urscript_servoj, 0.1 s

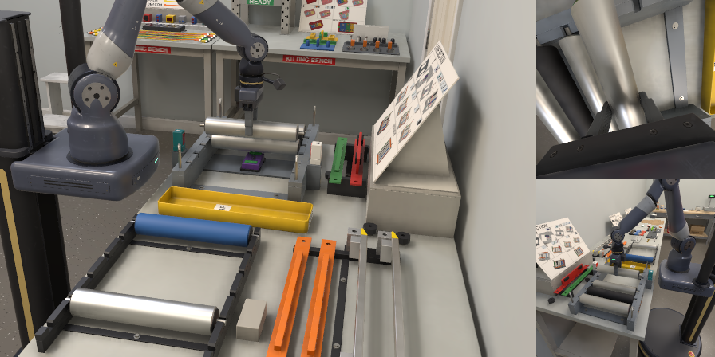R joints -31 33 97 -1 50 32, 412 213 134, 0 -1 -100, 0 -100 1, 49. Torso joints 570. Base. Camera 704 -1260 666, -15 90 -42, 98 17 3
servoj([-0.5474, 0.5736, 1.6977, -0.0104, 0.8712, 0.5523])
rq_move(140)
set_torso([0.570])
set_base([0.000, 0.000, 0.0000])

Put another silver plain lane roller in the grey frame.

servoj([-0.5546, 0.6263, 1.7036, -0.0076, 0.8095, 0.5581])
rq_move(163)
set_base([0.000, 0.000, -0.0001])
